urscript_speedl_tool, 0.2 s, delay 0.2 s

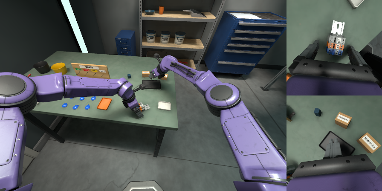R 56 497 648, -42 77 47, 74 -1 68, 3. L -35 556 407, 28 95 13, 41 0 -91, 94. Camera 577, 0 73 68, 100 0 0

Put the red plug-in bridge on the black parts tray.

speedl(in_tool([-0.041, 0.001, 0.053, 0.00, 0.00, 0.00]), a=5) # right
rq_move(255) # right
speedl(in_tool([-0.004, 0.000, -0.141, 0.00, 0.00, 0.00]), a=5) # left
rq_move(0) # left
